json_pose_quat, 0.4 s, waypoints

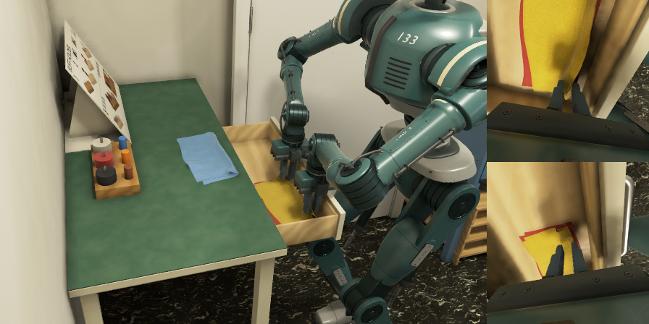R 263 -184 710, 5 0 -100, -100 1 -5, 16. L 258 -14 711, 4 0 -100, -100 0 -4, 16. Base. Camera 798 952 1583, -27 -79 -55, -95 30 4
{"right": {"position": [0.263, -0.184, 0.710], "rotation": [0.016, -0.705, 0.709, -0.018], "gripper": 0.016}, "left": {"position": [0.258, -0.014, 0.711], "rotation": [0.015, -0.707, 0.707, -0.017], "gripper": 0.016}, "base": [0.000, 0.000, 0.000]}

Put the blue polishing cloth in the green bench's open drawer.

{"right": {"position": [0.272, -0.189, 0.762], "rotation": [0.017, -0.706, 0.708, -0.018], "gripper": 0.019}, "left": {"position": [0.267, -0.018, 0.763], "gripper": 0.019}}
